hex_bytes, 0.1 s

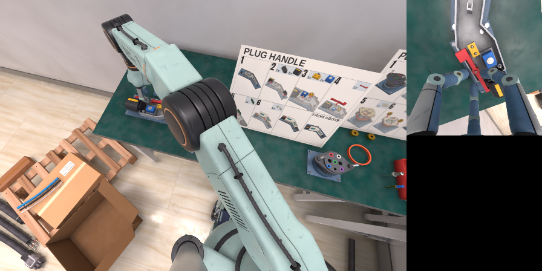R -217 557 398, -1 100 -5, -95 -2 -31, 26, tips 0 -21 146, 19 11 147, -18 10 146. Base. Camera 641, 0 93 36, 100 0 0

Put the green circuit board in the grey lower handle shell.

8867DF7B68107D37E5D0F800800800800800800800800800800800800
